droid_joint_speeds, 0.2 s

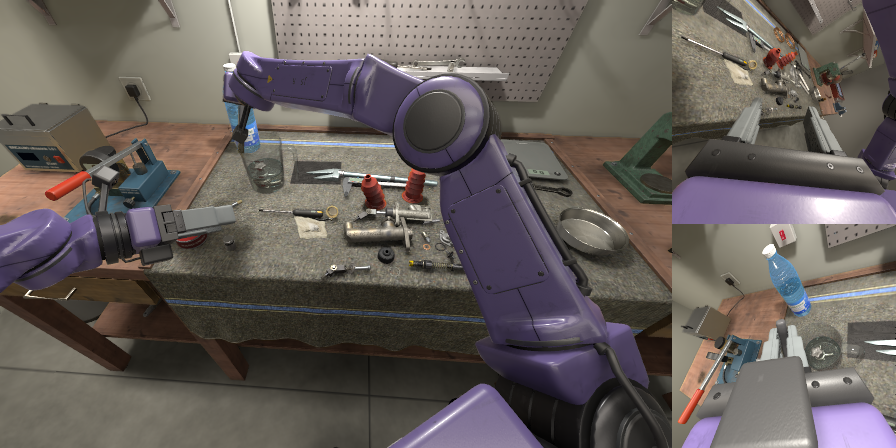R joints 127 9 35 55 91 33 -111, 816 -161 1181, 89 -1 -46, -18 -93 -32, 13. L joints 137 34 41 109 46 -32 129, 505 -24 1125, 16 -92 -34, -64 -36 68, 59. Torso joints 740. Camera 122 -38 1457, 62 -33 -72, -47 -88 0

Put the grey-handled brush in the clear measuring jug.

[-0.21, 0.02, -0.01, -0.30, -0.02, -0.47, -0.80, 1.00, 0.00, 0.00, 0.00, 0.00, 0.00, 0.00, 0.00, 0.37, 0.000]
